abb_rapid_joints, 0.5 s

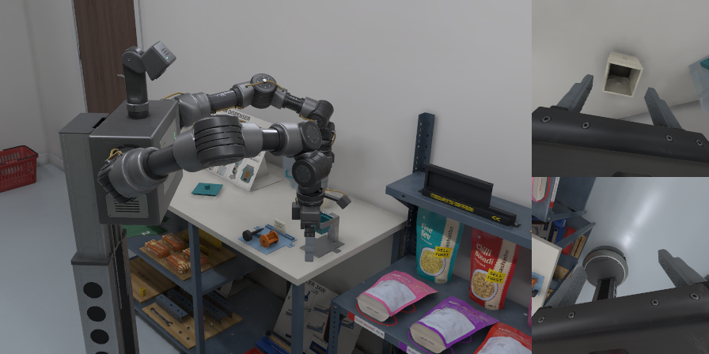R joints 126 33 -126 96 -72 28 147, 550 -314 1105, 0 0 -100, 0 -100 0, 110. L joints 100 39 -128 60 -65 22 -52, 611 483 932, 0 0 -100, -25 97 0, 80. Torso joints 768. Base. Camera 516 -1604 1854, -5 92 -40, 100 6 0
T_ROB_R: MoveAbsJ [125.6,33.3,-126.3,95.5,-72.3,27.6,147.1], vmax, fine, tool0;
T_ROB_R: g_MoveTo 110.0;
T_ROB_L: MoveAbsJ [100.2,38.8,-128.4,59.8,-65.4,22.3,-52.1], vmax, fine, tool0;
T_ROB_L: g_MoveTo 80.0;
Set_torso [768.2];
Set_base [0.0,0.0,0.0];

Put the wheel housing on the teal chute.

T_ROB_R: MoveAbsJ [125.6,33.2,-126.3,95.4,-72.3,27.6,147.0], vmax, fine, tool0;
T_ROB_L: MoveAbsJ [95.6,38.7,-124.9,56.8,-65.2,20.2,-54.1], vmax, fine, tool0;
Set_base [0.1,0.0,0.0];
